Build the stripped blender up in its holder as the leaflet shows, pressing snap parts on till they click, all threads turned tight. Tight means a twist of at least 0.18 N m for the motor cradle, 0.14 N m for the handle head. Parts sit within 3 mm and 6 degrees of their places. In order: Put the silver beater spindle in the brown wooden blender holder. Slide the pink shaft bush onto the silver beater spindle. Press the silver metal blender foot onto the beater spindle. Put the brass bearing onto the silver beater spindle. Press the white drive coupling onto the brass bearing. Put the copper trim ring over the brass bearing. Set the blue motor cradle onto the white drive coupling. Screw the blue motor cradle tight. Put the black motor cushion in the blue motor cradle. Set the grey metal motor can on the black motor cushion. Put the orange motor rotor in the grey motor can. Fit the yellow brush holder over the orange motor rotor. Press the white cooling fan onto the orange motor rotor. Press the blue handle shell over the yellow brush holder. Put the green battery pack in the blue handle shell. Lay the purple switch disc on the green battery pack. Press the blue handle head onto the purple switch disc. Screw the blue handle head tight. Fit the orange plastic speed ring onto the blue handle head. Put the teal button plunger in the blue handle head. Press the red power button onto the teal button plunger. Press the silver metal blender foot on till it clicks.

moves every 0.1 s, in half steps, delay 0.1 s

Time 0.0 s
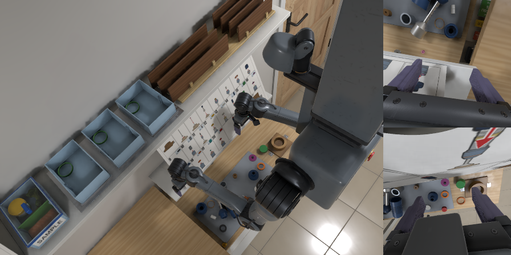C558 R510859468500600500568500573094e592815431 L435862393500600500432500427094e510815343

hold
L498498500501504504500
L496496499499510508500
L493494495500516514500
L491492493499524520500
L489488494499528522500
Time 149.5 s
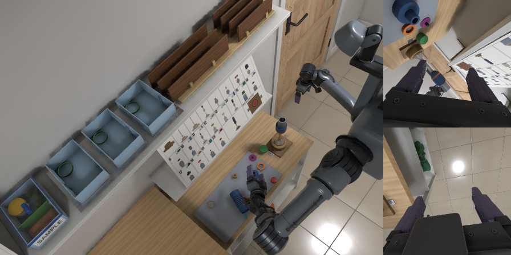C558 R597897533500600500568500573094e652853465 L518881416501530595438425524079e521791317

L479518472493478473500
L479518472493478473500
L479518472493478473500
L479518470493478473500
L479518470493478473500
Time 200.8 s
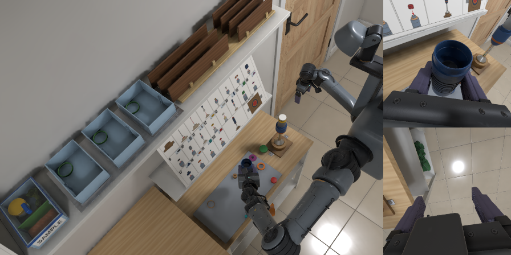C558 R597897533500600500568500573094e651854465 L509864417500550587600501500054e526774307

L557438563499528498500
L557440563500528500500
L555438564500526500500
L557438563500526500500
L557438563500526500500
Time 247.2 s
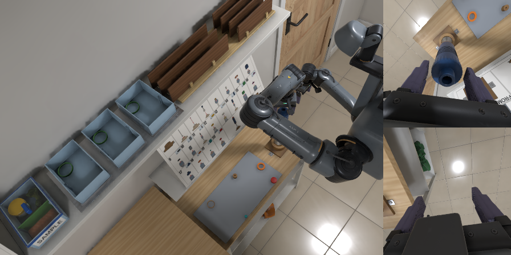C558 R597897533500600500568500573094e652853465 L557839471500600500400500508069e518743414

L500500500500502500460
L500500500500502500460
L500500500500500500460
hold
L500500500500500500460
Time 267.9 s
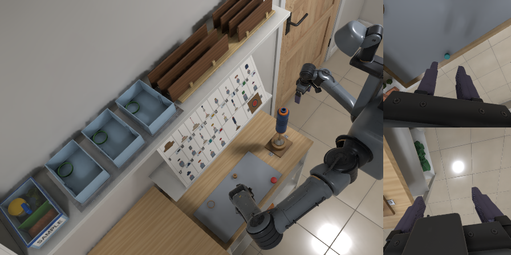C558 R597897533500600500568500573094e651854465 L502903370500600500600500504037e516779320

L500552504
L499562503
L501554502
L500538500
L499524498503500501500
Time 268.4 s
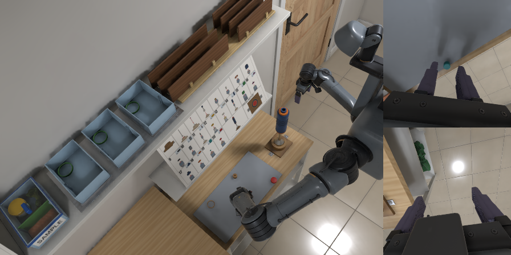C558 R597897533500600500568500573094e651854465 L502916371500600500600500504037e512785328

L500516500
L500508500
hold
hold
L500500500500500500463
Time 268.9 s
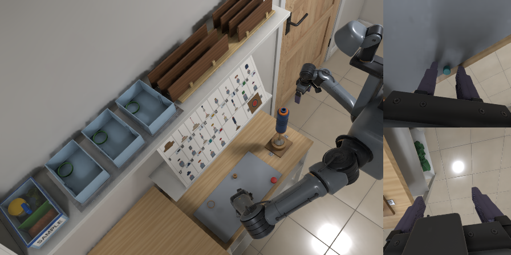C558 R597897533500600500568500573094e651854465 L502920370500600501600500504037e511787330

hold
hold
hold
hold
hold
hold
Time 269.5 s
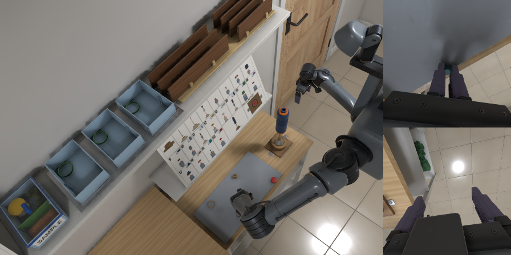C558 R597897533500600500568500573094e651854465 L502920371500600501600500504013e511787330

hold
L500488500
L501474502500502500500
L506454515500506500500
L514438529498512501500
L524432546498518501500
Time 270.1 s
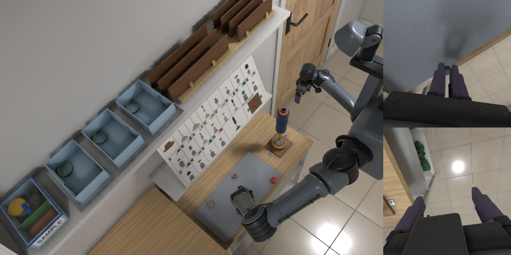C558 R597897533500600500568500573094e651854465 L503912373500600501600500501013e512785327

L529430559499524498500
L533428562499526498500e489482515
L533428564500526500500e485480521
L533428564500526500500
L533428564499526498500
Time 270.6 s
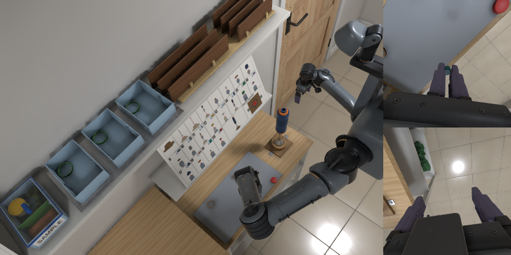C558 R597897533500600500568500573094e652853465 L512893389499600501598501478013e511779328

L531428565499526498500
L531428565498526501500
L533428564498526501500
L533430564500526500500
L533428564499526498500e478468566
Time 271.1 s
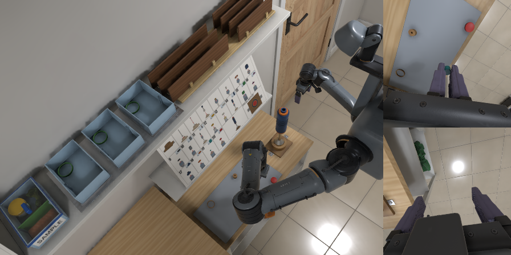C558 R597897533500600500568500573094e652853465 L521872407499600500589501455013e505775340

Re500500500 L531428565499526498500e482452575
L531428565500526500500e486430582
L533430562500524500500e495424580
L533428562500524500500e504418576
L533428564499526498500e509426574
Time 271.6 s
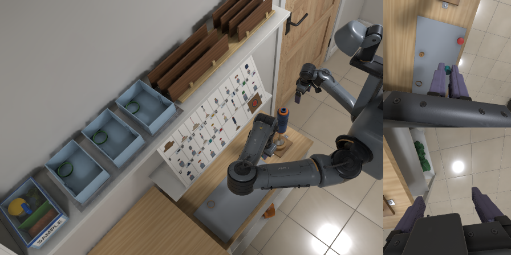C558 R597897533500600500568500573094e652854465 L530850426499600501574501433013e501755364

L531428565499526498500e518422568
L531428565500526500500e522430562
L533430564500526500500e525444559
L535432568500526500500e532438560
L536440576500528500500e541436567
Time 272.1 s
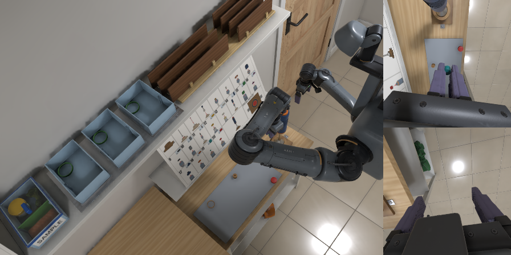C558 R597897533500600500568500573094e652853465 L539833442500600500557500418013e506740379

L540454581500528500500e541452572
L544472585500526500500e538474580
L543486586500526500500e538486581
L536498571502520499500e532496567
L525500550502514499500
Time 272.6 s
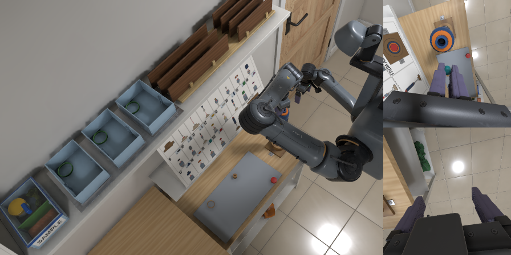C558 R597897533500600500568500573094e652853465 L551824466500600500533500406013e519729403

L513500525
L504500509500502500500
hold
L499500498
hold
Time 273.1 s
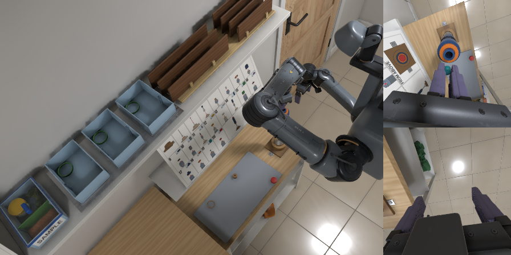C558 R597897533500600500568500573094e652853465 L552824469500600500530500405013e521729407

hold
hold
L499500498
hold
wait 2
L510502504
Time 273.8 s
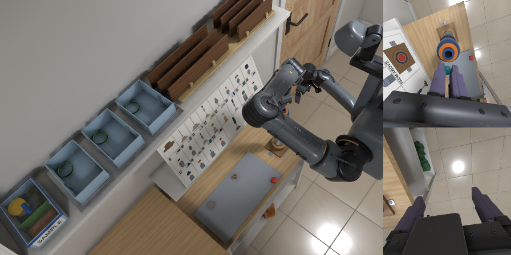C558 R597897533500600500568500573094e652853465 L552824469500600500530500405013e520729406

L521508509
L524518510499500498500
L521528509
L510526504
L503520501502500499500
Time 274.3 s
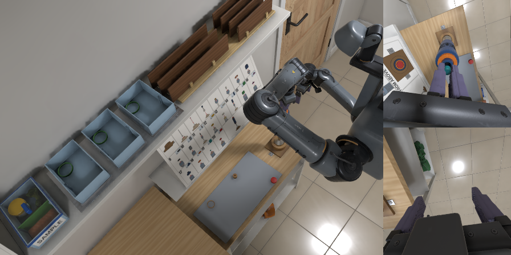C558 R597897533500600500568500573094e652853465 L557828471500600500530500405013e522731411

L500514500
L500510500
hold
L500502500
hold
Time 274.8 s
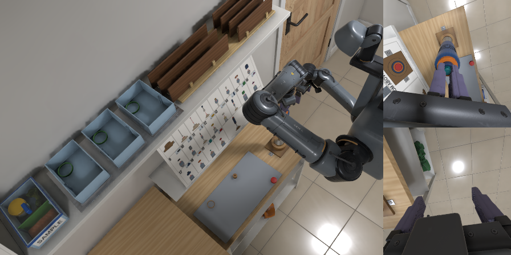C558 R597897533500600500568500573094e652853465 L557831471501600501530500405013e521734412

hold
L500500500500500500516
hold
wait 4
L497500499
L488498496
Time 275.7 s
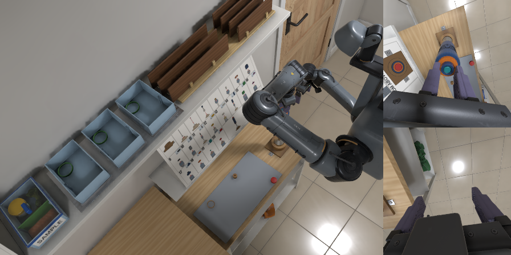C558 R597897533500600500568500573094e652853465 L557831471501600501530500405029e521734412

L475496491500500500526
L459494480
L452496468500498500500
L462508446500492500500
L478526427498486501500
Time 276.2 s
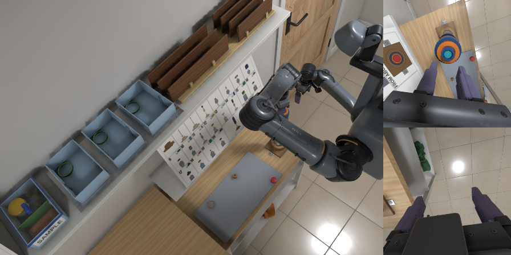C558 R597897533500600500568500573094e652853465 L549830467501600501531500405046e517733405

L490552428498484501500e471520458
L494572440500484500500
L497582447500484500500
L497586451500484500500
L498586453500484500500
